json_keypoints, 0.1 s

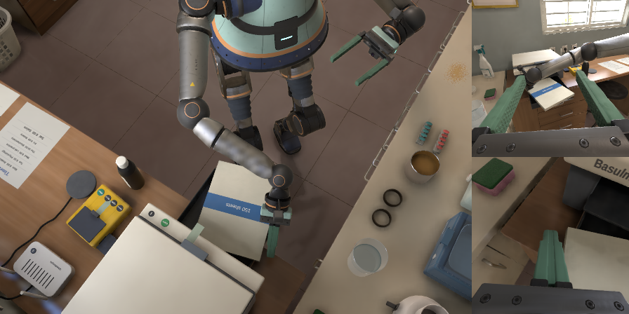R 682 -261 70, 65 -36 -67, -49 -87 -1, 0. L 371 64 360, 31 -95 -7, -95 -31 4, 80. Camera 907 -385 1281, -40 10 -91, 34 94 -5
{"right": {"points": [604.4, -218.2, 150.4, 686.8, -252.5, 69.6, 677.0, -270.0, 69.5]}, "left": {"points": [333.6, 178.4, 368.6, 323.0, 49.0, 362.2, 418.0, 80.0, 358.2]}}

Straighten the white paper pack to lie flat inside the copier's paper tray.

{"right": {"points": [595.4, -227.2, 142.2, 678.2, -261.1, 61.6, 668.2, -278.9, 61.4]}, "left": {"points": [333.5, 178.4, 368.8, 322.9, 49.0, 362.4, 417.9, 80.0, 358.5]}}
